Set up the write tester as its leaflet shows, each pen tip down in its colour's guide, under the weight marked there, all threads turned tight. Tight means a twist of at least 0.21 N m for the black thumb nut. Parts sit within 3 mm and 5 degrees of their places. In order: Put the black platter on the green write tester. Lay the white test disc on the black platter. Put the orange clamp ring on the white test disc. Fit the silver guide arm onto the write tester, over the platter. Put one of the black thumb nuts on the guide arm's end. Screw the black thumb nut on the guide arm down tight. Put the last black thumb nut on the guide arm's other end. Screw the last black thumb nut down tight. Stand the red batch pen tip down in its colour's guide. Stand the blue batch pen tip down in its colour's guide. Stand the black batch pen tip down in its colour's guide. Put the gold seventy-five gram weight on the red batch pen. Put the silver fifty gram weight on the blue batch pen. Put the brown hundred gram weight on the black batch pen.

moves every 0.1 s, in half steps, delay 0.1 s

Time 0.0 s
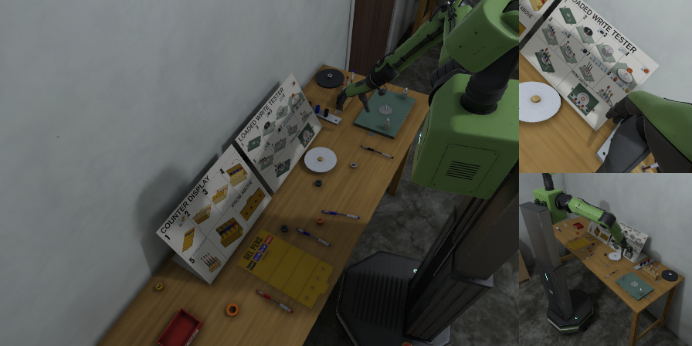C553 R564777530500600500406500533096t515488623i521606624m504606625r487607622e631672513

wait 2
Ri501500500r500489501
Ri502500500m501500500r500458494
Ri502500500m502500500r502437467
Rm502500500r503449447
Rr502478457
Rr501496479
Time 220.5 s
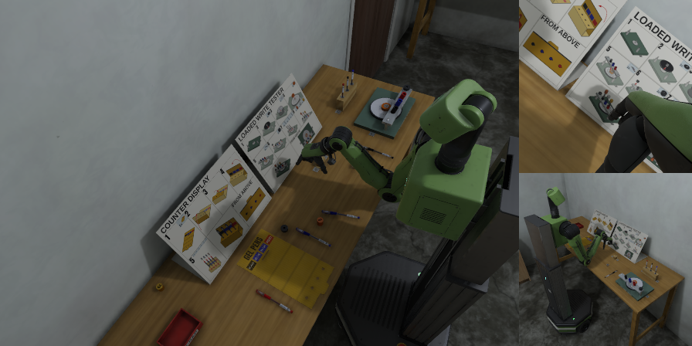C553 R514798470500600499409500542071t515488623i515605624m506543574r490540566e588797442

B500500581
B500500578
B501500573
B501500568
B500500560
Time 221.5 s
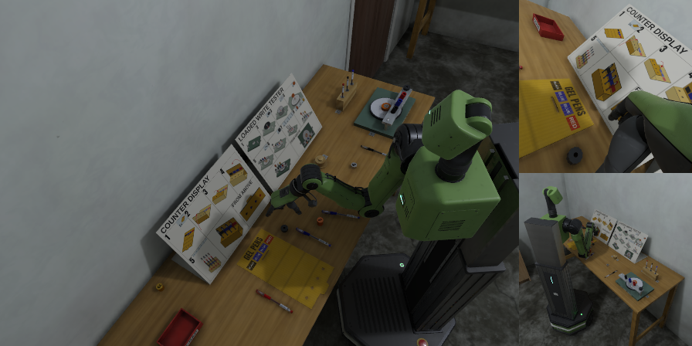C553 R486798422500600500400500498071t515488623i515605624m506543574r490540566e565797428

R500500502
R500500502
hold
hold
hold
R500516498t500507501i500493501
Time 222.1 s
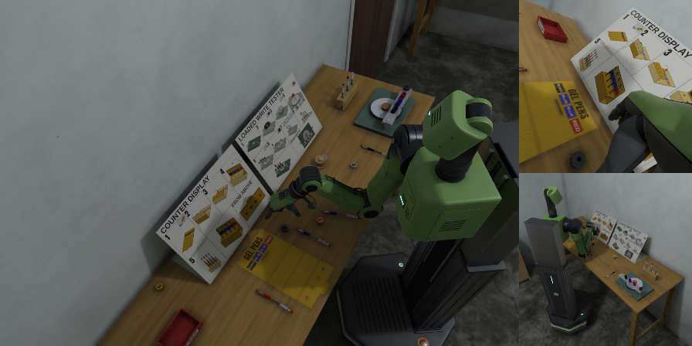C553 R486798420500600500400500497071t515488623i515605624m506543574r490540566e564797427

R503532494500498500500t500511501i500488501
R503538494500496500500t500514501i500488501
R503532494t500512500i500492499
R501520496t500512500i500491499
Rt500513500i500489500
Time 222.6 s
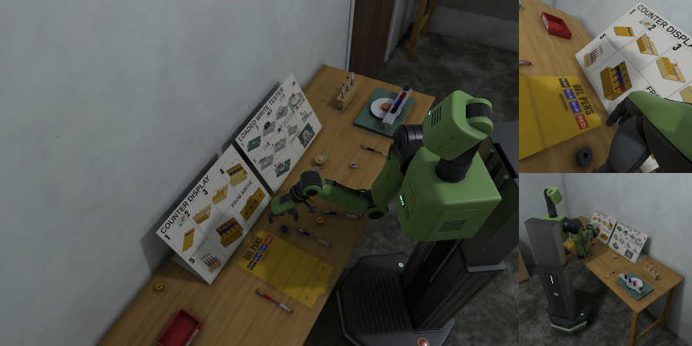C553 R486804419500600500400500495049t516503624i515591626m506543574r490540566e569798426

Rt500506500i500489500
Rt500504500i500495500
Rt500503500i500497500
hold
Rt499500500i500498500
R500506500t500506499i501491499m500500499r500500499
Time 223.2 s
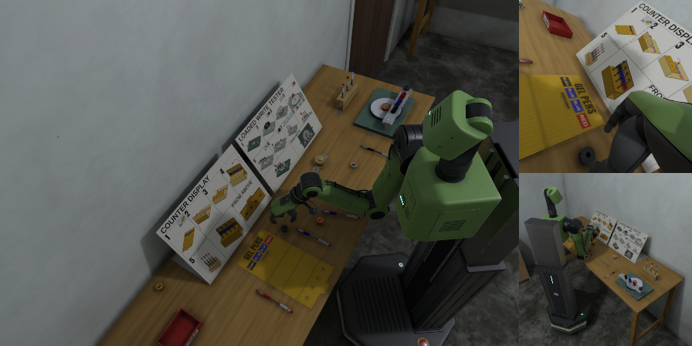C553 R486805419500600500400500495030t515515624i515578625m506543574r490540566e569798426

R500522500t500501500i500499500m501500500r500499500
R502540500i500502500r500500501
R500548498m500500501r500500501
R500548498
R500540500
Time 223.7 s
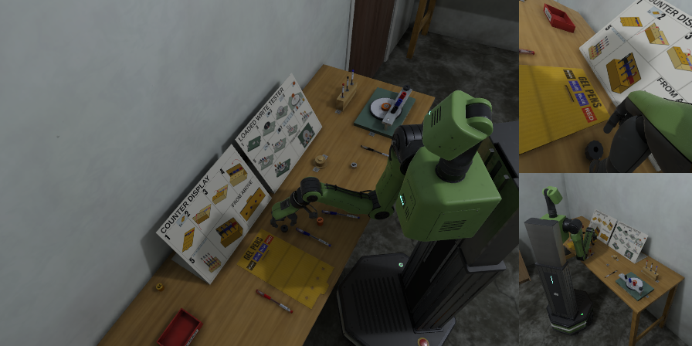C553 R486813419500600500400500495029t515516624i516577625m506543574r490540567e573799426

R500532500
R500518500
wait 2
Rt500503500i500499500
Rt500506500i500495500
hold
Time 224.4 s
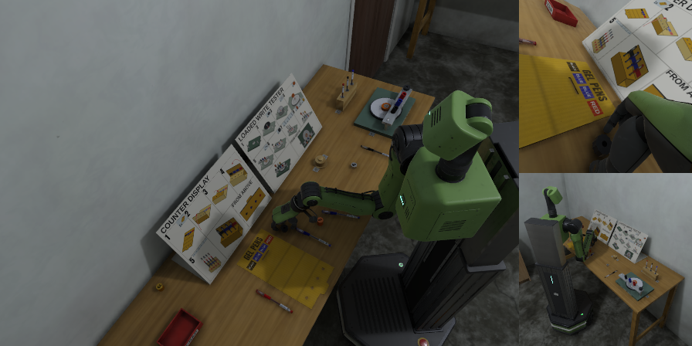C553 R486819419500600500400500495028t515517624i516577625m506543575r490540567e577800426

Rt500505500i500496500
Rt500504500i500496500
Rt500504500i500496500
Rt499504500i499496500
Rt499505500i499496500
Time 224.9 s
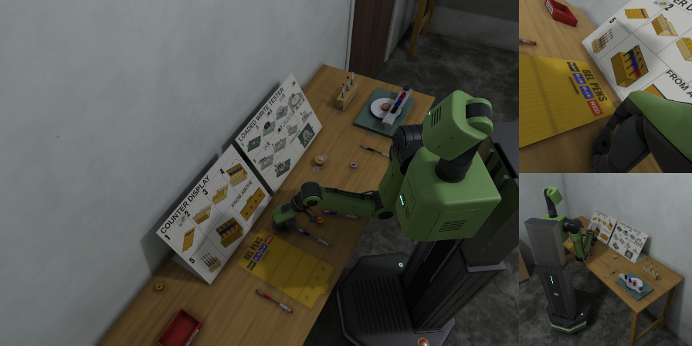C553 R486819419500600500400500495017t515524625i516570625m506543575r490540567e577800426

Rt500505500i500495500
Rt500505500i500495500
Rt500503499i500497499r500500499
Rt501507498i501493498m500500498r500500498
Rt502511497i502489497m500500497r500500497
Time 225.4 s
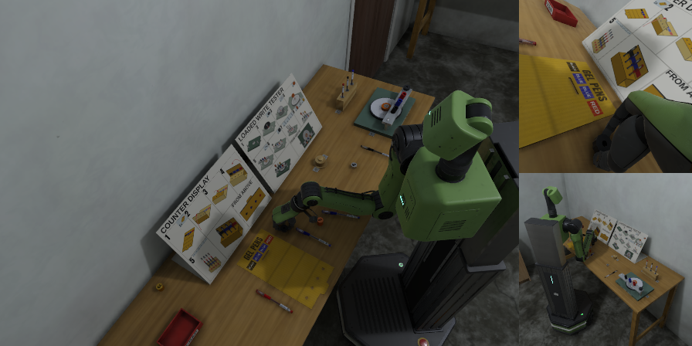C553 R486819419500600500400500495012t515528625i515567626m506543575r490540566e577800426

Rt501511497m500500497r500500497
Rt501512497i501488497m500500497r500500497
R500488500m500500497r500500497
R498472502m500500497r500500497
R493454507500502500500m500500497r500500497
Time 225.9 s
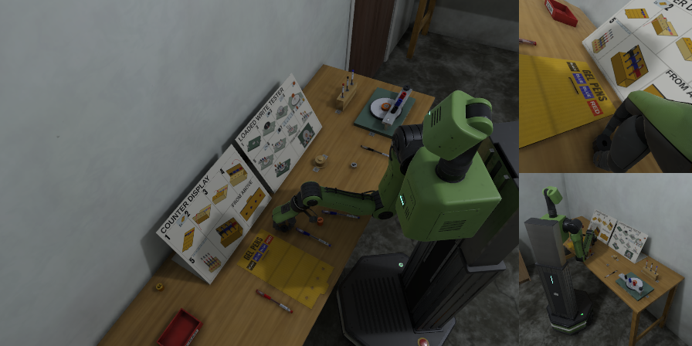C553 R486818419500600500400500495011t515529624i515566625m506544570r490540562e576800426

R484442514500506500500
R476432520500510500500m500500497r500501497
R470426525500512500500
R470428525500512500500m500500497
R474438522500512500500r500501499
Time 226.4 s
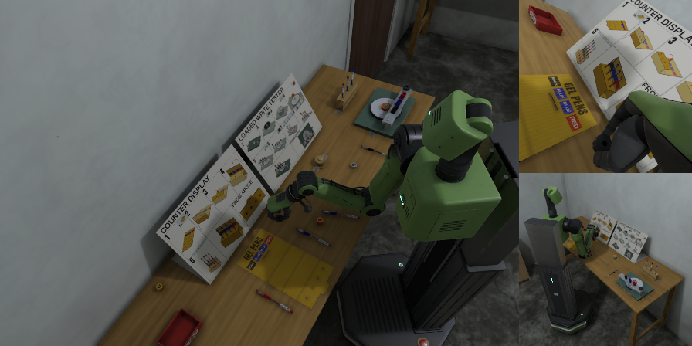C553 R482803423500600500400500501011t515529624i515566625m506544566r490541557e565797430

R481452517500508500500
R486466514500506500500m500501499r500501499
R492480509
R497492504
R500498500500500500500
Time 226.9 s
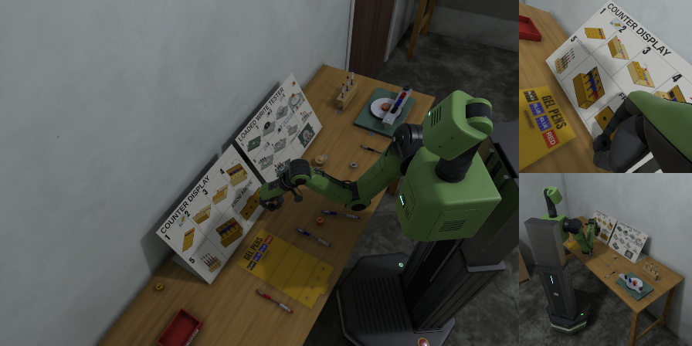C553 R477791427500600500400500509011t515529624i515566625m506544563r490542556e553793433

hold
R500500500
B500500498
B500500491
B500500481
B500500471
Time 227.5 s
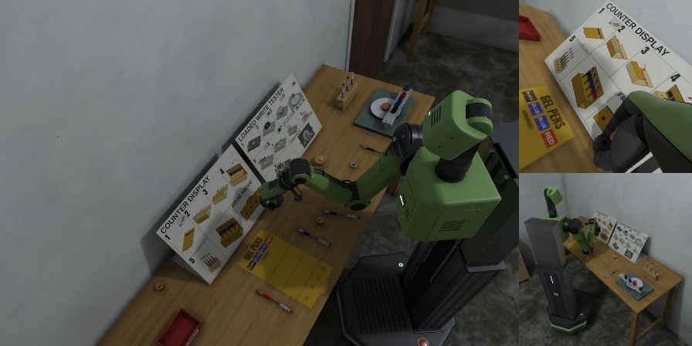C553 R477791428500600500400500510011t515529624i515566625m507545563r490542556e554793434

B500500463
R502500502 B500500455
B500500448
B500500441
B500500435
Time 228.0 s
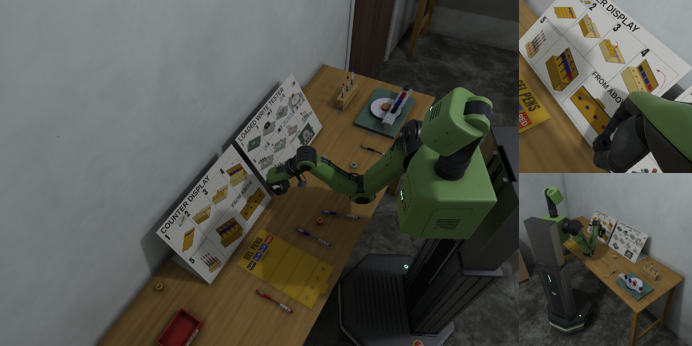C553 R484791446500600500403500524011t515529624i515566625m507545563r490542556e561793441

R500500500500500500500 B500500429
B500500424
B500500420
B500500417
B500500415
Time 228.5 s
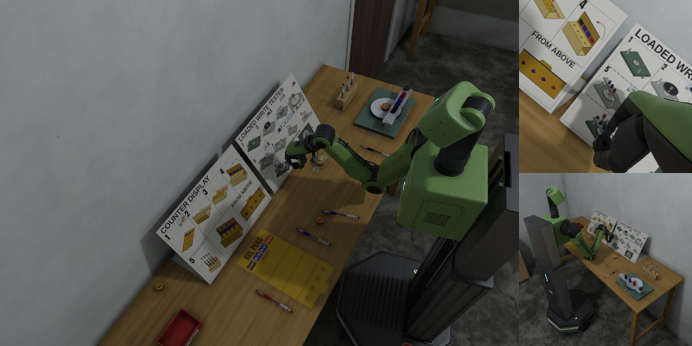C553 R504791476500600500412500548011t515529624i515566625m507545563r490542556e577793451

R502498500 B500500414
B500500414
B500500415
R500500500 B500500416
B500500419
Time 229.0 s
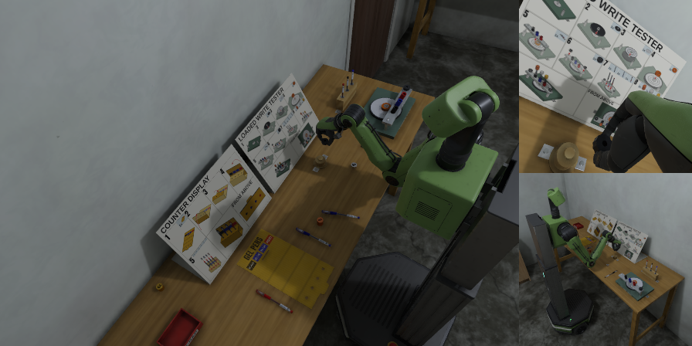C553 R536791503500600500431500572011t515529624i515566625m507545563r490542556e598793457

B500500423
B500500428
B500500433
R500500500 B500500440
B500500447
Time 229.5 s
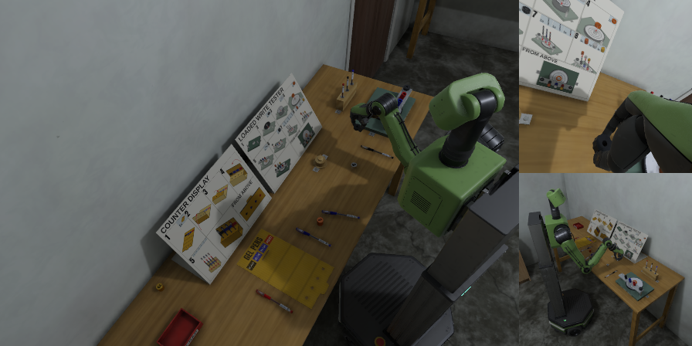C553 R571791517500600500453500588011t515529624i515566625m507545563r490542556e617793456

B500500454
B500500462
R498500500 B500500470
B500500480
B500500489
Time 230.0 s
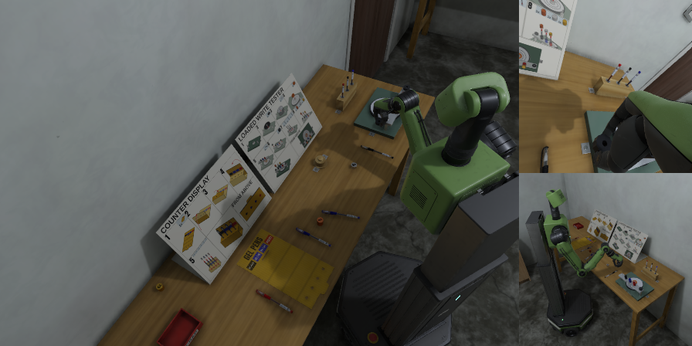C553 R592791521500600500468500595011t515529624i515566625m507545563r490542556e628793454

hold
hold
hold
R510502514500508500500 B500500500
R522504528500516500500
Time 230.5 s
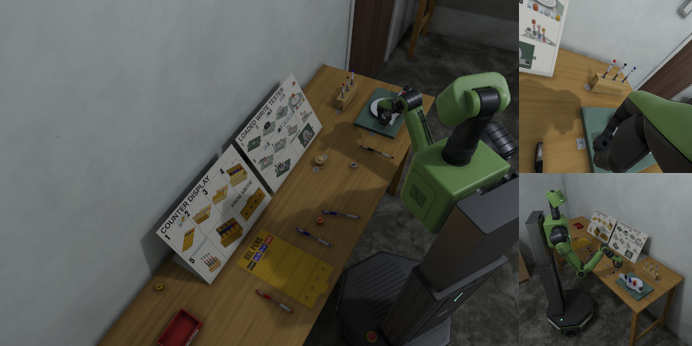C553 R594791522500600500470500595011t515529624i515566625m507545563r490542556e630793453

R534506542500522500500
R539508549500526500500
R533506544500522500500
R525504532500516500500
R513502518500510500500
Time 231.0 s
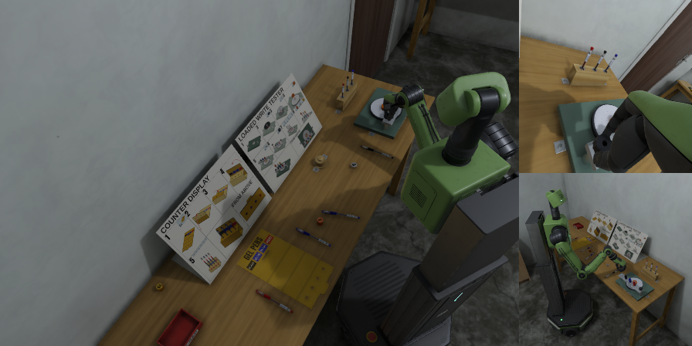C553 R602793531499600500487500599011t515529624i515566625m506545563r490542556e636791459

hold
Rt500512497m500501499r500501500
hold
hold
R500504498
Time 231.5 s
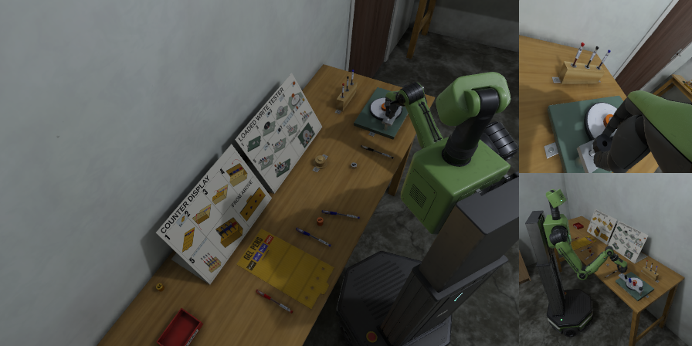C553 R604793534499600499491500600012t514529624i515566625m506545563r490543556e638790461

R502510498500498498500
R502512498
R500512498
R500512500
R500512500
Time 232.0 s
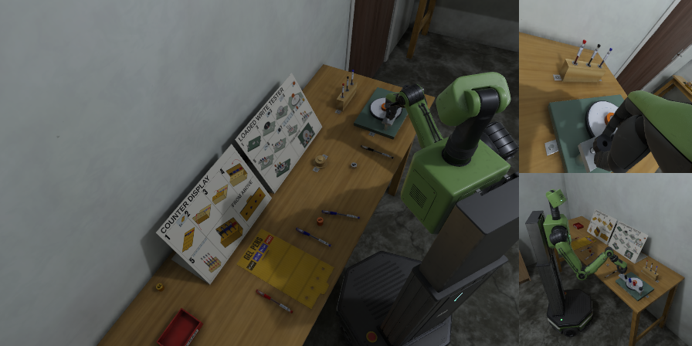C553 R604795534500600500490500600012t514529624i515566625m506546562r490543556e638791459

R500512500
R500512500
R498510500
R498506500
R500502500
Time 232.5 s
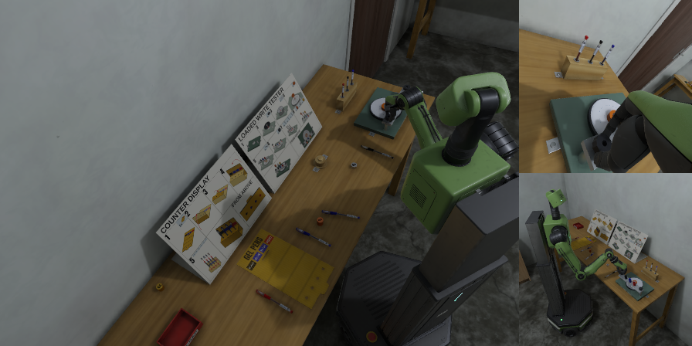C553 R604799534500600499490501600012t514529624i515566625m506546562r490543556e639791458

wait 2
R500502500500500500500t501506499i501494499m500500501r500500501
Rt500496500i500504500m500500502r500499502
Rt498496500i502505500m500500503r500499503
Rt493497500i507503500
Rt487502500i512498500m500500502r500500502
Rt485507500i514493500m500499502
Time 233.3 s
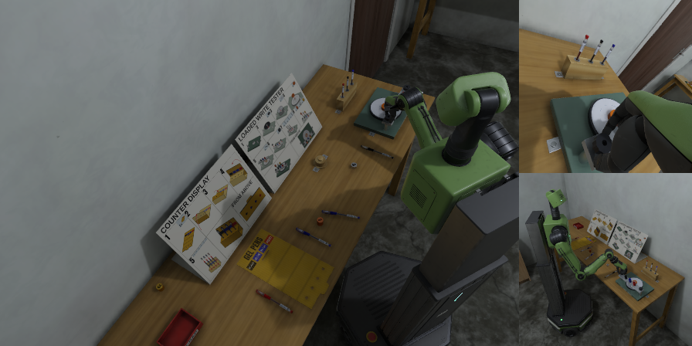C553 R604799534500600499490500600017t512525624i518570625m506545565r490542559e639791458

Rt490509500i510492500r500500501
Rt499510500i502491499m500500502r500500501
Rt507512499i495489497
Rt510513499i492487497r500500501
Rt511507499i494490497
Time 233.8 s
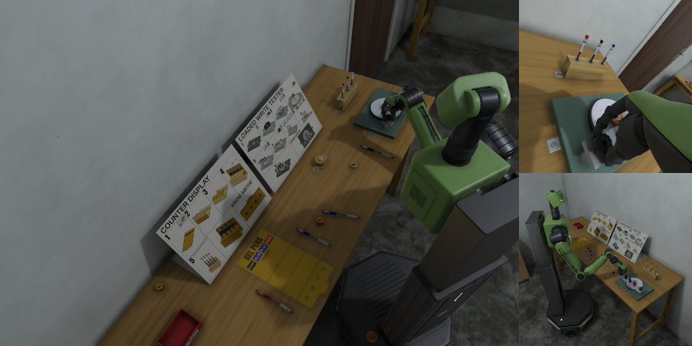C553 R604799534500600499490500600002t499536625i530560625m506545568r490542560e639791458

Ri495491497
Rt511507499i494491496
Rt511507498m500500501r500500501
Rt512508497i494491496
Rt512509497i494490496
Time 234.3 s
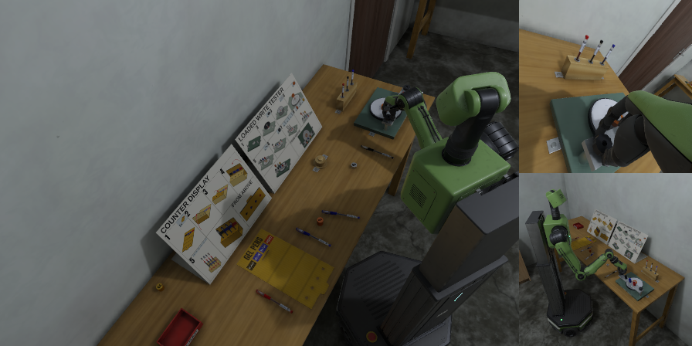C553 R604799534499600500490500600006t503533625i525563626m506545568r490542561e639791458

Rt512510497i494490496
Rt511512497i495489497
hold
Rt504499500i497501500
R500498500t502496499i498504499
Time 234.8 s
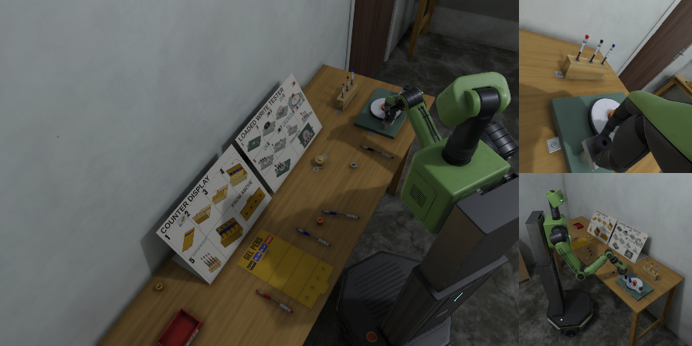C553 R604799534500600500490500600011t512529625i517566626m506545569r490542562e639791458

Rt501495499i500504499
Rt496497500i504503500
Rt489501500i510499500
Rt485506500i514494500
Rt487509500i513492500
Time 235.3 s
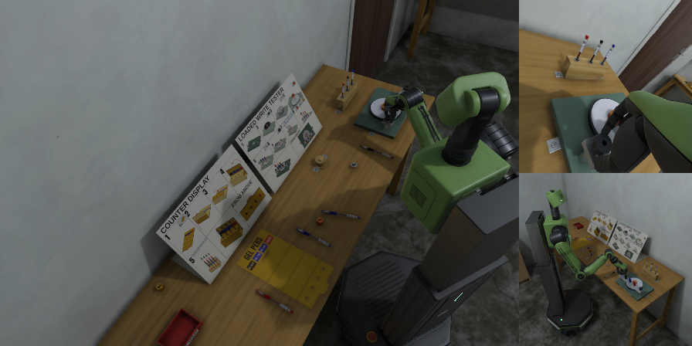C553 R604799534500600500490500600018t509525625i520570625m506545569r490542562e639791458

Rt495509500i505492500
Rt504511500i497490499
Rt510513499i493487497
Rt512508500i494490497
hold
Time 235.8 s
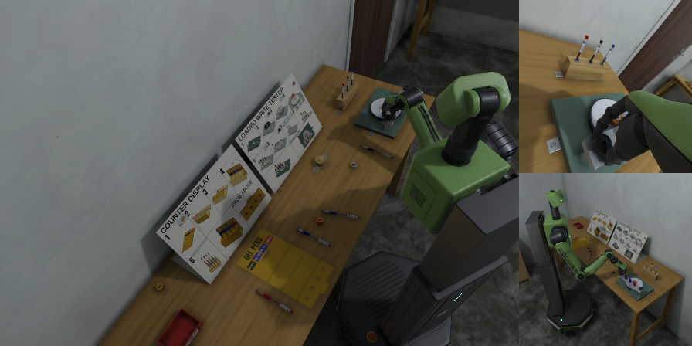C553 R604799534500600500490500600002t500536625i530560626m506545569r490542562e639791458

Rt511506499i494491496
Rt511507498i493491496
Rt512507498i493491496
Rt512508497i493490496
Rt512510497i494489496
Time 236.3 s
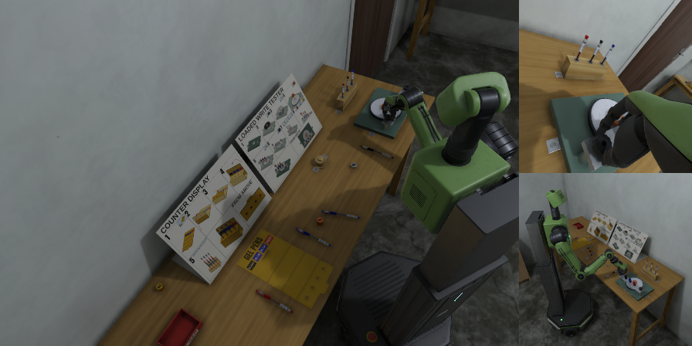C553 R604799534500600500490500600006t504533625i524563626m506545569r490542562e639791458

Rt512511496i495489496
Ri497488496
Rt504499500i497500500
Rt502497500i499503500
Rt501496500i500505500
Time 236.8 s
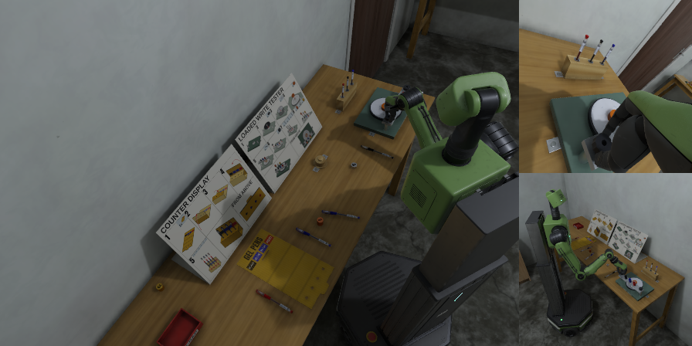C553 R604799534500600500490500600012t513529625i515566625m507545569r490542562e639791458

Rt498497500i502503500
R500500500t492500500i508500500
Rt486504500i513496500
Rt486508500i514493500
Rt491508499i508492499
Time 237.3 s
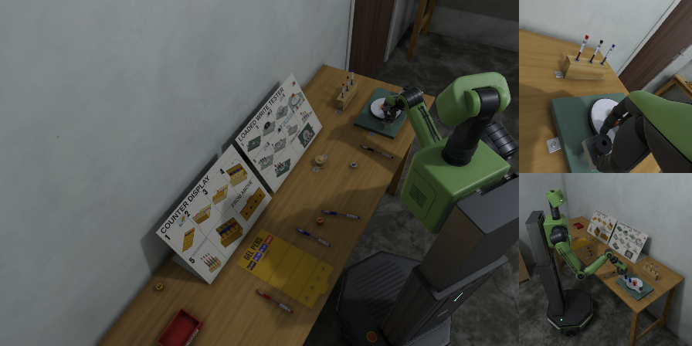C553 R604799534500600500490500600016t506526625i523569626m506545569r490542562e639791458

Rt501510500i500490499
Rt508512499i494488497
Rt511512499i493488497
Rt511507499i494491497
hold
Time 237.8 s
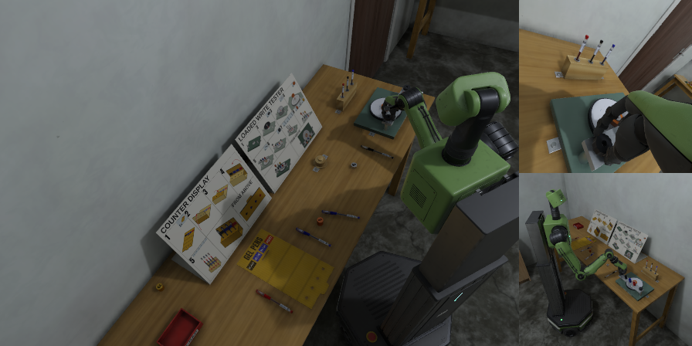C553 R604799534500600500490500600002t500536625i529560625m506545569r490542562e639791458

Rt511506499i494491497
Rt512508498i494491496
Rt512508498i493491496
Rt512509497i494490496
Rt512511497i495489496
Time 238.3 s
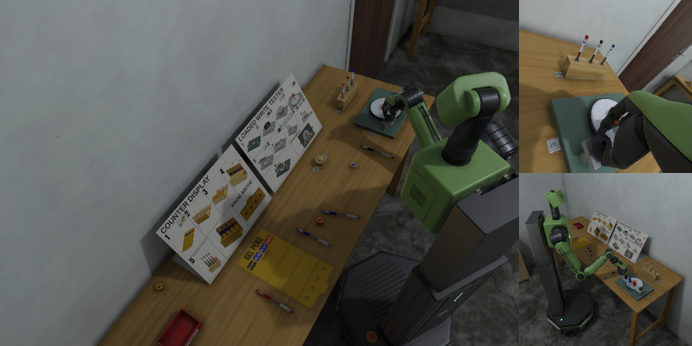C553 R604799534500600500490500600008t505532625i523564626m506545569r490542562e639791458

Rt511512496i496488496
hold
Rt503498500i497502500
Rt501495500i499504500
Ri501504500
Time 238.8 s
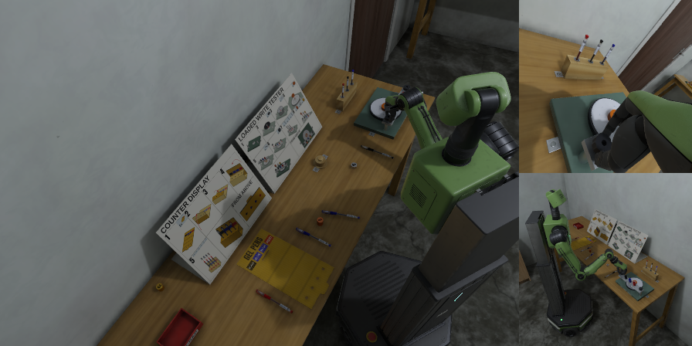C553 R604799534500600500490500600012t513529625i515566625m507545569r490542562e639791458

Rt495498500i506502500
Rt488502500i511498500
Rt485507500i514494500
Rt489509499i511492499
Rt497510499i503491499
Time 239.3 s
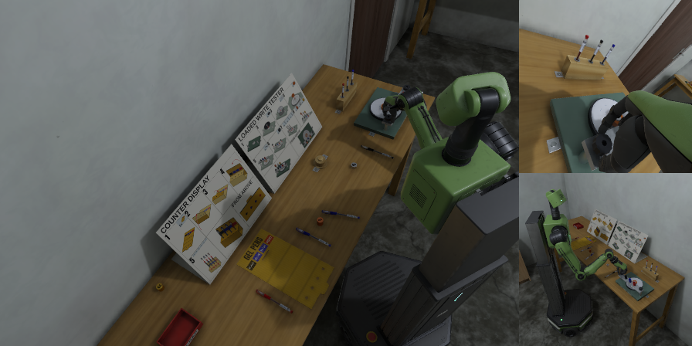C553 R604799534500600500490500600014t502527625i526567626m506545569r490542562e639791458

Rt506511499i497489498
Rt510512499i493488497
Rt511507500i494490497
Ri494491497
Rt511506499i494491497
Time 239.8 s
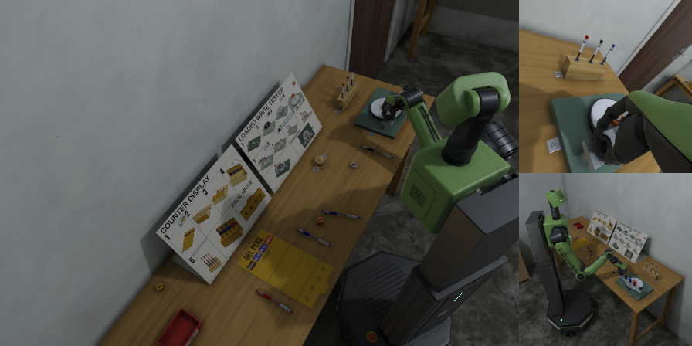C553 R604799534500600500490500600002t500536624i529560625m506545569r490542562e639791458

Rt512507498i494491496
Rt512508498i493491496
Rt512509497i493490496
Rt512510497i494490496
Rt511511496i495489496
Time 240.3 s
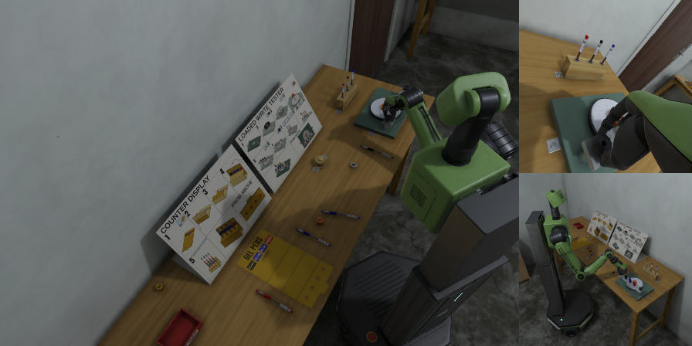C553 R604799534500600500490500600009t506531625i522564626m506545569r490542562e639791458

Rt510512496
Rt504499500i497501500
Rt502496500i500504500
Rt501495500i500505500
Rt497497500i503503500
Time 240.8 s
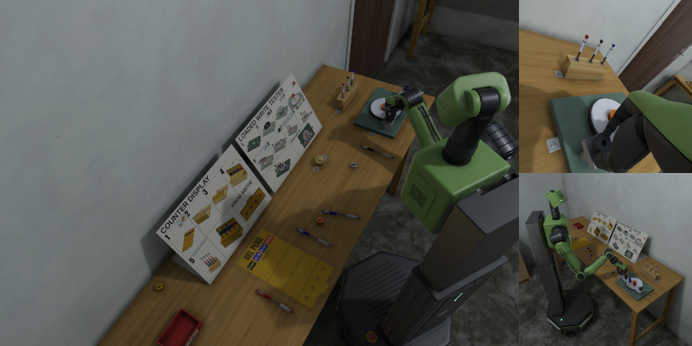C553 R604799534500600500490500600014t513527625i515568625m507545569r490542562e639791458

Rt490501500i509499500
Rt486505500i514495500
Rt486508500i513492500
Rt494509500i507492500
Rt502511500i499490499
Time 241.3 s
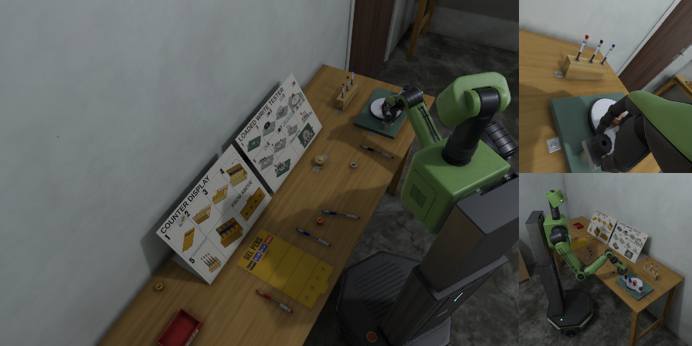C553 R604799534500600500490500600012t500528625i529566625m506545569r490542562e639791458

Rt509513499i494488497
Rt510512498i493488496
Rt510507499i494491497
Rt511506499
Rt511506499i494491497
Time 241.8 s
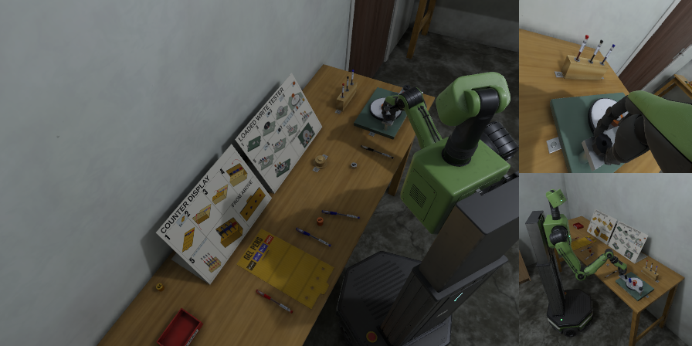C553 R604799534500600500490500600002t500536624i528560626m506545569r490542562e639791458

Rt512507498i494491496
Rt512509498i493491496
Rt513510497i494490496
Rt512511497i494489496
Rt511512496
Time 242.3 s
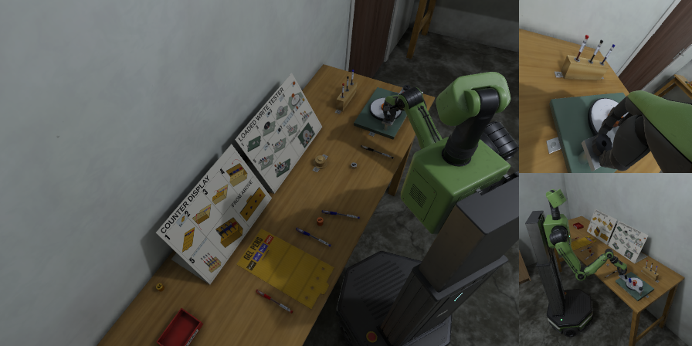C553 R604799534500600500490500600009t507531625i521564626m506545569r490542562e639791458

Rt509513496i498488496
Rt503498500i498503500
Rt501495500i499505500
Rt499496500i501504500
Rt494498500i507501500
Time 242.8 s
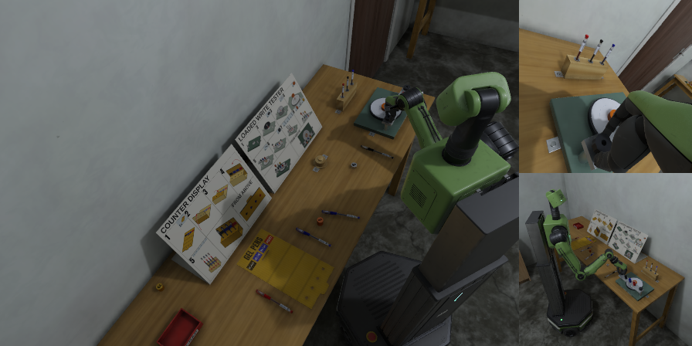C553 R604799534500600500490500600015t513527625i515568625m507545569r490542562e639791458

Rt487503500i512497500
Rt485507500i514493500
Rt490509499i510492499
Rt499510499i502491499
Rt507512499i495489498
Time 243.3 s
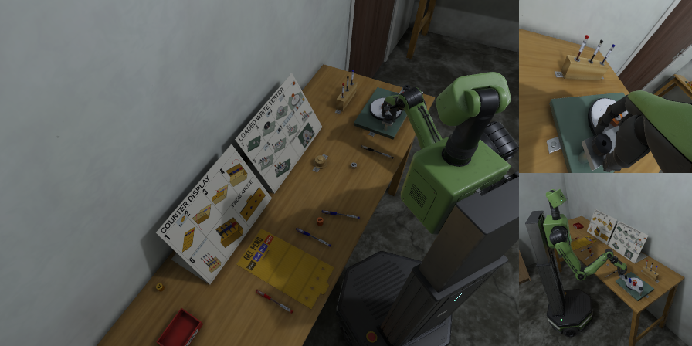C553 R604799534500600500490500600009t498530625i531564625m506545569r490542562e639791458

Rt511512499i493488497
Rt511507500i494491497
hold
Rt511506499i494491497
Rt512507498i494491496
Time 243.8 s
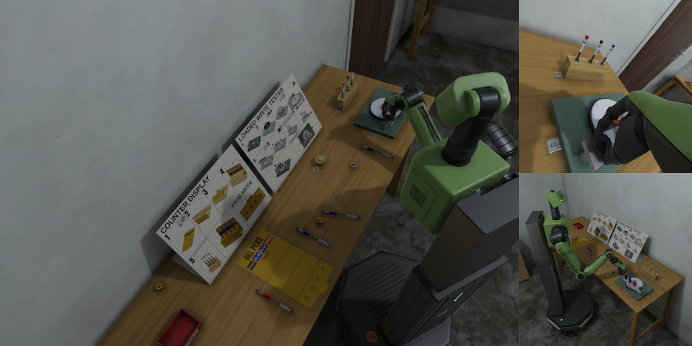C553 R604799534500600500490500600003t501535625i528561626m506545569r490542562e639791458

Rt512508497i493491496
Rt512509497i493490496
Rt512511497i494490496
Rt511512496i495489496
hold
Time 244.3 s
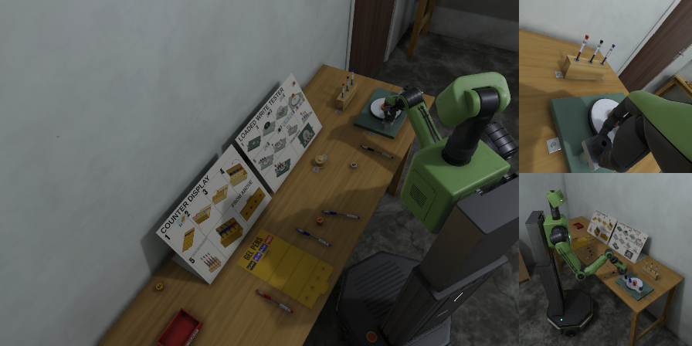C553 R604799534500600500490500600010t509530625i519565626m506545569r490542562e639791458

Rt503499500i498501500
Rt501496500i500504500
Rt500495500i500505500
R500500500t496497500i504503500
Rt489501500i510499500
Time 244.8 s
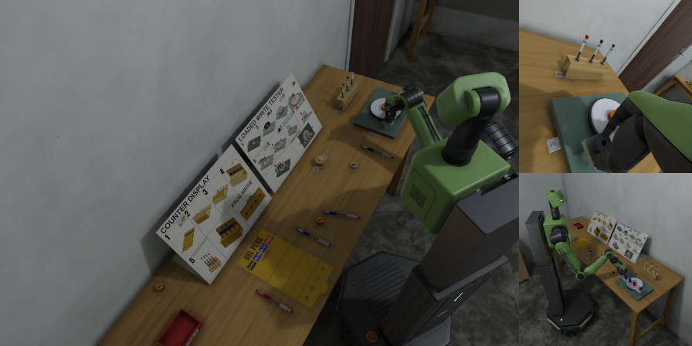C553 R604799534500600500490500600016t513526625i515569625m507545569r490542562e639791458

Rt485506500i514494500
Rt487509500i513492500
Rt495509499i505491499
Rt505511499i498490498
Rt510513499i493488497
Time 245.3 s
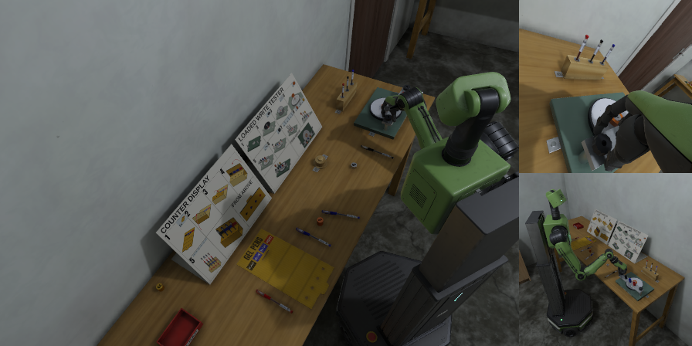C553 R604799534500600500490500600007t497532625i531562625m506545569r490542562e639791458

Rt511507500
Rt510506500
Rt511506499i495491497
Rt511507498i494491496
Rt512507498i493491496
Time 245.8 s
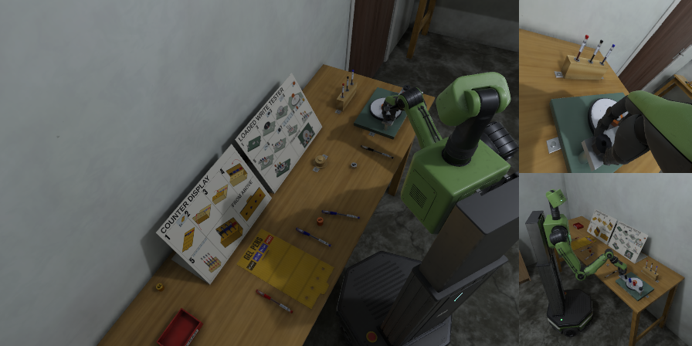C553 R604799534500600500490500600003t502535625i528561626m506545569r490542562e639791458

Rt512508497i492491496
Rt512510497i493490496
Rt512511496i495489496
Ri497488496
Rt504499500i497501500
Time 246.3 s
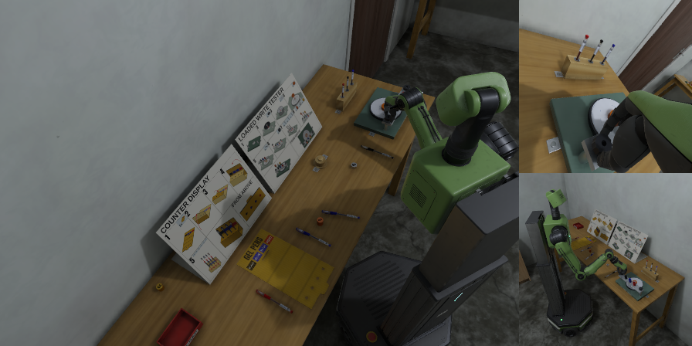C553 R604799534500600500490500600011t510529625i518565625m506545569r490542562e639791458

Rt502497500i498503500
Rt501496500i499505500
Rt498497500i502503500
Rt492500500i508501500
Rt486504500i513496500
